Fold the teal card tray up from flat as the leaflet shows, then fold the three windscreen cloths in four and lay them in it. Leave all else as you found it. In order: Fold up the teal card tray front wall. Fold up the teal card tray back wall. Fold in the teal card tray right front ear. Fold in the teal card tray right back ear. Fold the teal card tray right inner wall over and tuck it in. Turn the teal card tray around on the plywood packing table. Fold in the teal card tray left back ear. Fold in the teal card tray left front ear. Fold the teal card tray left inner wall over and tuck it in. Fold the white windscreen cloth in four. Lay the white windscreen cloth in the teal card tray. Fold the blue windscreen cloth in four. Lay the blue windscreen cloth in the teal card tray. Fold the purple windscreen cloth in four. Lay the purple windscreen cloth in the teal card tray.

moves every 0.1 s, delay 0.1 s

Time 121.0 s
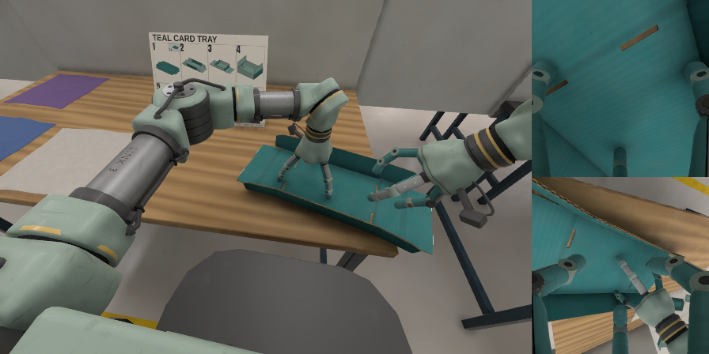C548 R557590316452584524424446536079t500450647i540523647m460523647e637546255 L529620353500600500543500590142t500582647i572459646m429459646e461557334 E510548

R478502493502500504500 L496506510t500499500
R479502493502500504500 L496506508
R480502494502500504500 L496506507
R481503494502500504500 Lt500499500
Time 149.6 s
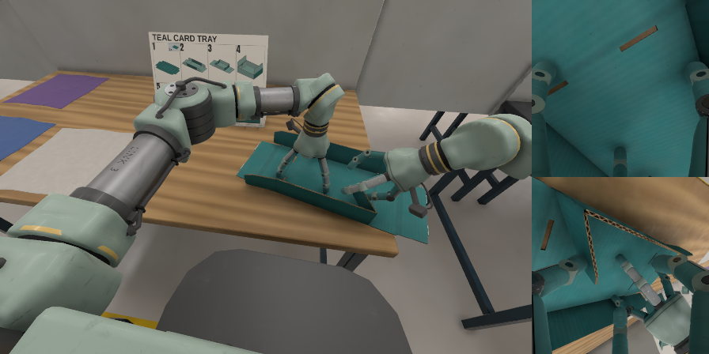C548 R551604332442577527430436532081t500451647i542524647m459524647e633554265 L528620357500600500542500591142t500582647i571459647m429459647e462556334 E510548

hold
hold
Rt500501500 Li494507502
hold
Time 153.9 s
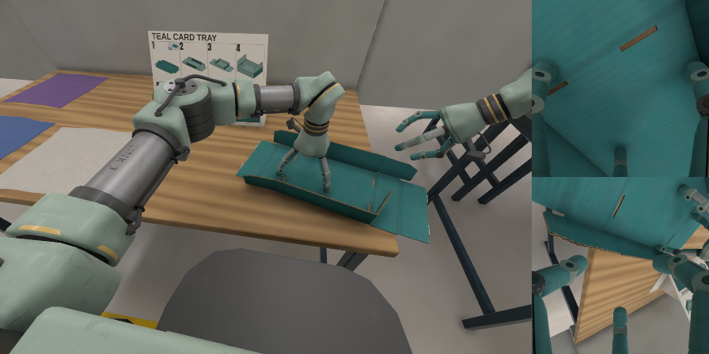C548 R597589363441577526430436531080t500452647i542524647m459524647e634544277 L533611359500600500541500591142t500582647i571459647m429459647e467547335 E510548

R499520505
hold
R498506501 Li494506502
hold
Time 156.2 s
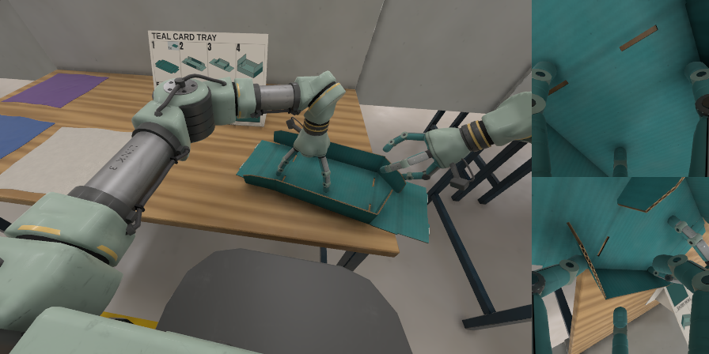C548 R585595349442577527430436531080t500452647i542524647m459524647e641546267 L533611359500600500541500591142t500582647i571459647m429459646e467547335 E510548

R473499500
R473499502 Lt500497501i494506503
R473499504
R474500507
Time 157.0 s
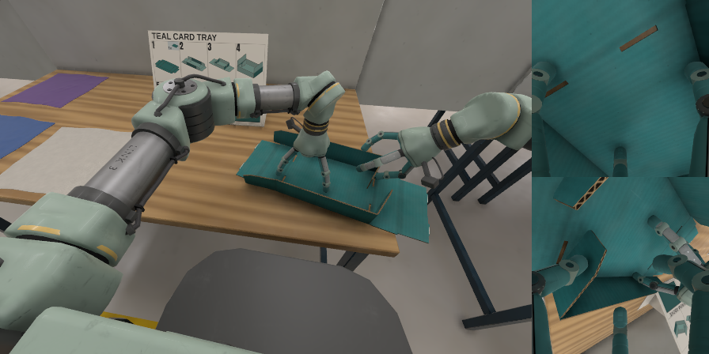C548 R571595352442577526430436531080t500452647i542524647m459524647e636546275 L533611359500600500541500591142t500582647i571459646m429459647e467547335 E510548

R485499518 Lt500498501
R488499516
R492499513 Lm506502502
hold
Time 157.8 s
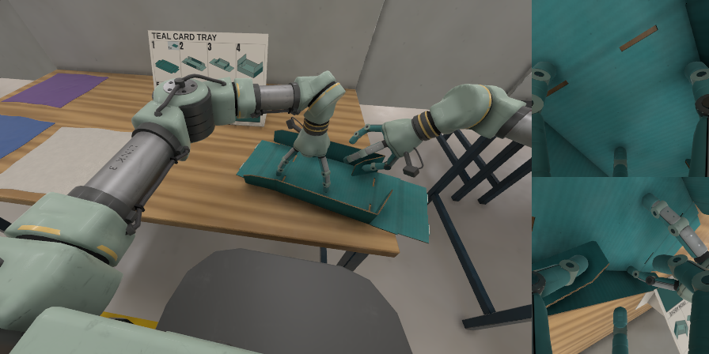C548 R566595358442577526430436531080t500452647i542524647m459524647e632546280 L534611359500600500541500591142t500582647i571459647m429459647e468547335 E510548

hold
Lm506502502
Li494505503
Lt500498501
hold
Li494505502
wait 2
R500499497
R502500493 Lt500497501
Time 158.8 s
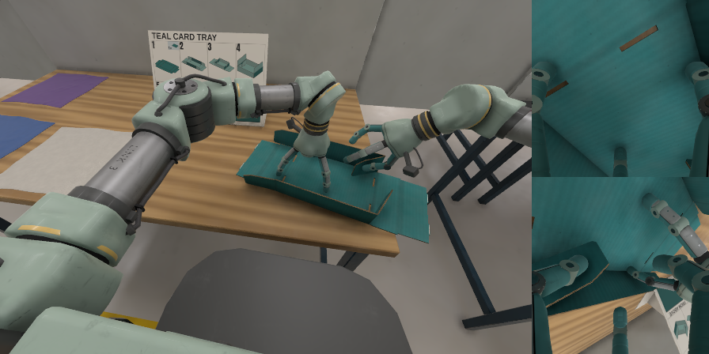C548 R566595358442577526430436531080t500452647i542524647m459524647e632546280 L534611359500600500542500591142t500582646i571459646m429459646e468547335 E510548

R506500487
R511499482 Lt500497502
R517499479 Lt500496502
R522499479 Lm507502502
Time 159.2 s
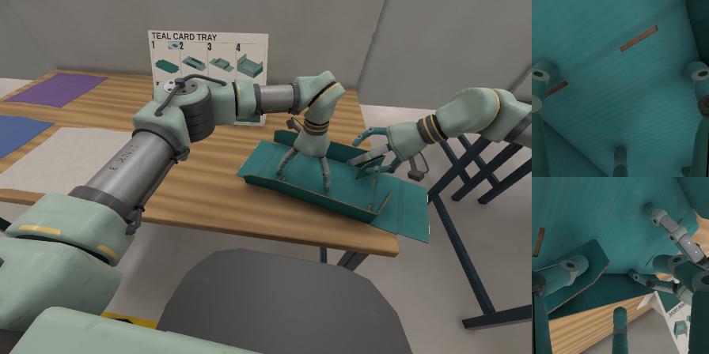C548 R569595354442577527430436531080t500452647i542524647m459524647e635546276 L534611359500600500542500591142t500582647i571459646m429459646e468547335 E510548

R525499481
R527499482500500501500
R528499483501500502500 Lm507502503
R528499483501500503500
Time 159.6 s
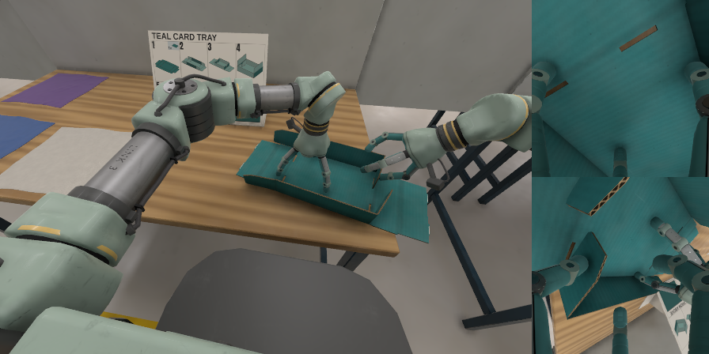C548 R577595349441576527430435531080t500452647i542524647m459524647e640547269 L534611359500600500541500591142t500582647i571459646m429459646e467547335 E510548

R528499483502500504500 Lt500497501
R528498482502500505500
R527498481503500506500
R527497480503500507500 Li493506504
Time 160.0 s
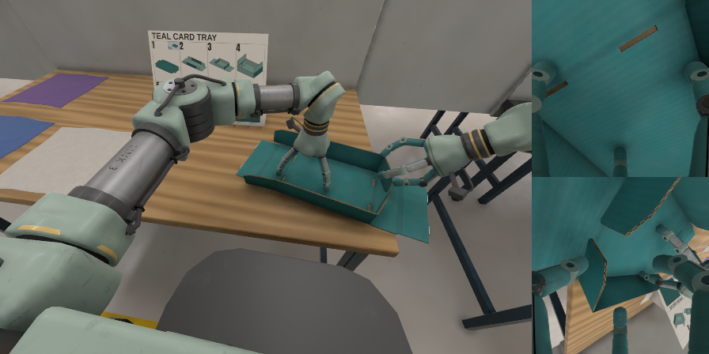C548 R585594343438573529434431530080t500452647i542524647m459524647e644548260 L534611359500600500542500591142t500582647i571459646m429459646e467547335 E510548

R526498479503499508500
R524497480503499508500 Lm507503503
R519497483503500507500
R513498487
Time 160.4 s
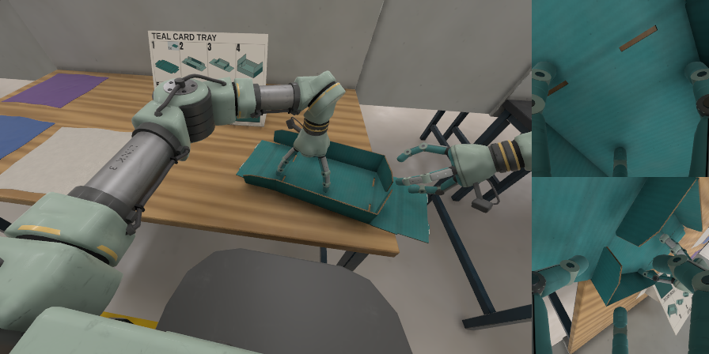C548 R593594338432566530439425527080t500452647i542524647m459524647e647551251 L533611359500600500541500591142t500582647i571459647m429459647e467547335 E510548

R507498492
R503499496501500501500 Lt500498501i494506503
hold
hold
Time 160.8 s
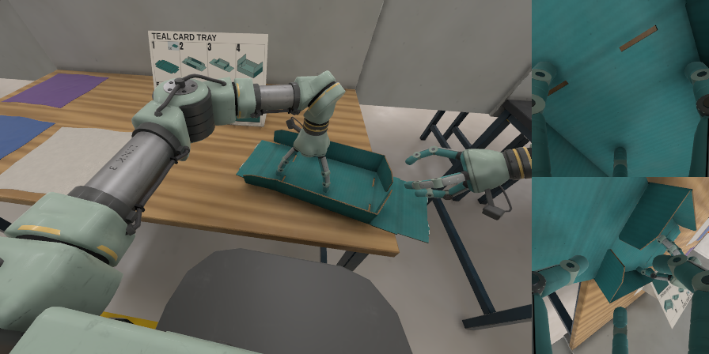C548 R595594336430564532441424526080t500452647i542524647m459524647e647551248 L533611359500600500541500591142t500582647i571459647m429459647e467547335 E510548

Li494506502
hold
hold
R502499497500500501500
R506499492501500503500
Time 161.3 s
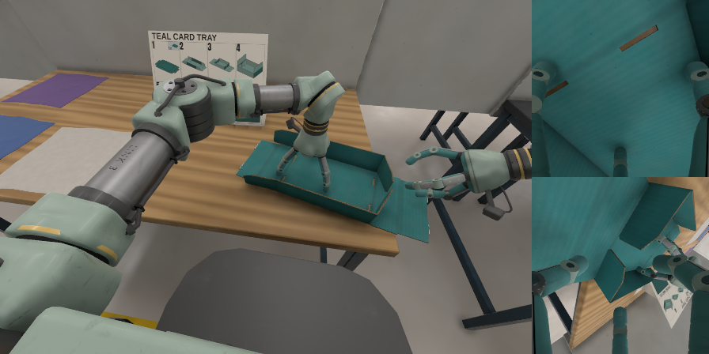C548 R595594336430564532441423526080t500452647i542524647m459524647e647551248 L533611359500600500542500591142t500582647i571459646m429459647e467547335 E510548

R514501484503500506500
R520504478504500509500
R525508474505500511500
R527510474506500513500 Li493505503
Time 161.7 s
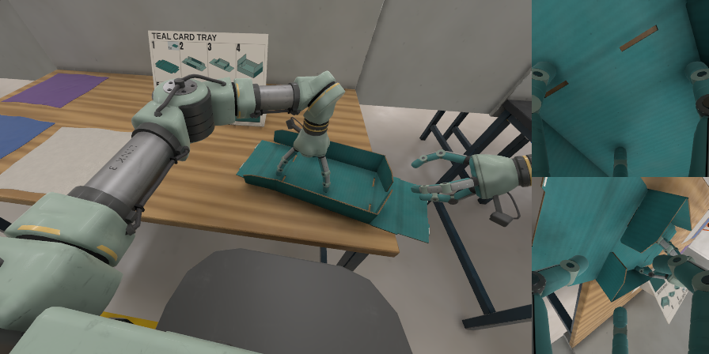C548 R599594331427559533446419524080t500452647i542524647m459524647e649553241 L533611359500600500542500591142t500582647i571459646m429459647e467547335 E510548

R527513476507500515500
R527516480508500517500
R527523483509500519500 Li493505504
R528528486510500521500
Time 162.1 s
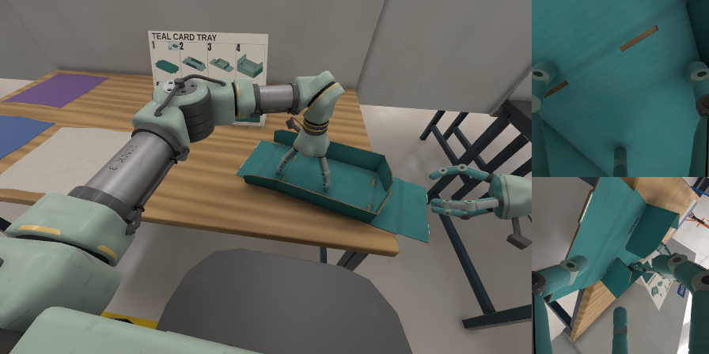C548 R607598325418545537459411518080t500452647i542524647m459524647e649556235 L533611359500600500542500591142t500582647i571459646m429459647e467547335 E510548

R526535488511500523500e495527515
R522538490511500524500 Lt500498500
R515540494512500524500
R507540497512500523500
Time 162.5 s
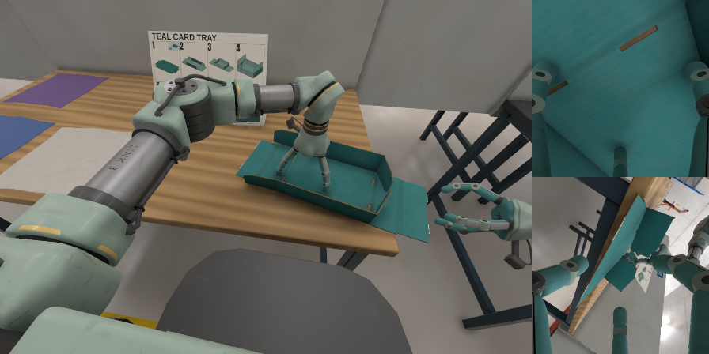C548 R615608321410520539482402509080t500452647i542524647m458524647e647565240 L533611360500600500542500591142t500582646i571459647m429459647e467547335 E510548

R500541500512500523500
R494540502512501523500
R489533504510501522500 Li494505502
R484524506509501519500 Lt500498501
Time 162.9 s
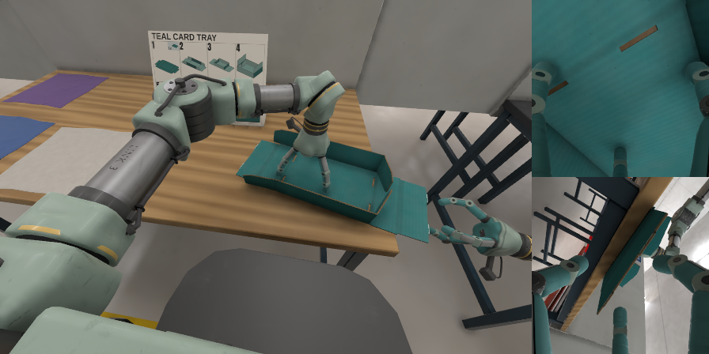C548 R616619321409493540506400497080t500452647i542524647m458524647e640582251 L533611359500600500542500591142t500582646i571459647m429459647e467547335 E510548

R477514510506501514500
R471507513504500510500 Lt500497502
R471503513503500506500
R475500511 Lt500496502m507502502
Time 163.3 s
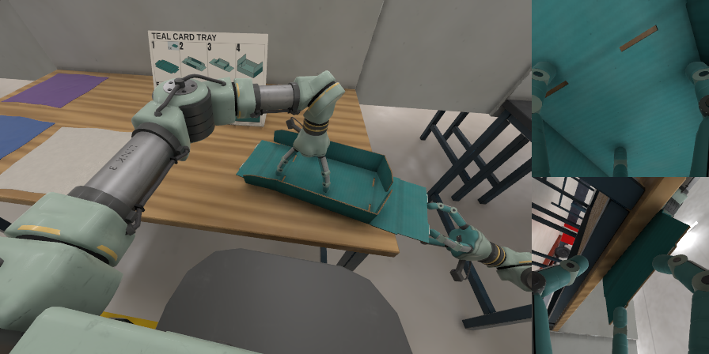C548 R609624324411477540521403490080t500452647i542524647m458524647e634591256 L533611359500600500542500591142t500582646i571459646m429459647e467547335 E510548

R483499507
hold
hold
Li493505503m507502503
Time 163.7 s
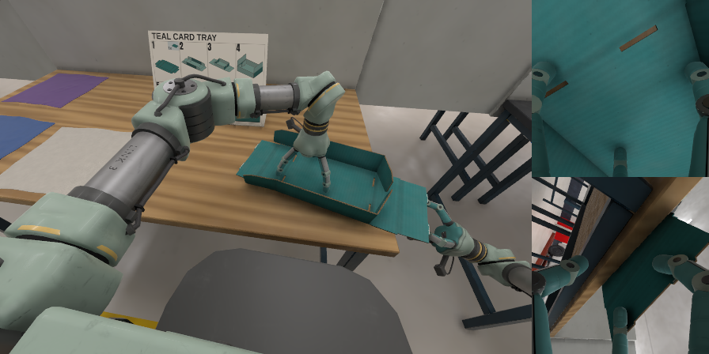C548 R604624326412474539523403489080t500452647i542524647m458524647e633592256 L533611359500600500542500591142t500582647i571459646m429459646e467547335 E510548

hold
Lt500497501
hold
R498497500
R498495500 Li493506504
R497491500
R498488500
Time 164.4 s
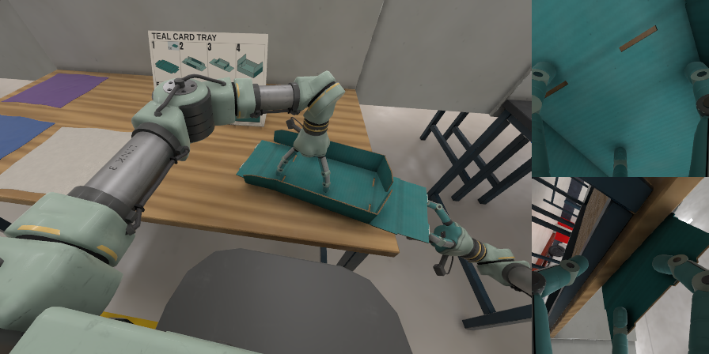C548 R604624326412475539523403489080t500452647i542524647m458524647e634591256 L533611359500600500542500591142t500582647i571459647m429459647e467547335 E510548

R498485500
R498483500 Lm507503503
R498482500 Lt500498501
R498481500m500501500
